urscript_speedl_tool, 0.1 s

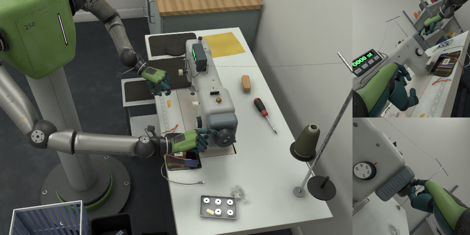R 112 962 728, 75 67 -3, 65 -71 27, 0, tips 32 78 95, 27 115 119, 6 40 64, -10 37 59, -22 37 55. L -40 1018 1050, 44 86 -26, -73 51 46, 12, tips 18 -28 107, 18 -66 108, 6 -44 74, -10 -40 66, -22 -39 59. Camera 1127, 1 74 67, 100 -1 0

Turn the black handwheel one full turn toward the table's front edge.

speedl(in_tool([0.000, -0.048, 0.035, -0.45, -0.22, -0.05]), a=5) # right
rq_move(255) # right
set_thumb([0.000, 0.000, 0.000]) # right
set_index([0.005, -0.016, 0.004]) # right
set_middle([0.000, 0.000, 0.000]) # right
set_ring([0.000, 0.000, 0.000]) # right
set_little([0.000, 0.000, 0.000]) # right
speedl(in_tool([0.000, 0.000, 0.000, 0.00, 0.00, 0.00]), a=5) # left
rq_move(222) # left
set_thumb([0.000, 0.000, 0.000]) # left
set_index([0.000, 0.000, 0.000]) # left
set_middle([0.000, 0.000, 0.000]) # left
set_ring([0.000, 0.000, 0.000]) # left
set_little([0.000, 0.000, 0.000]) # left
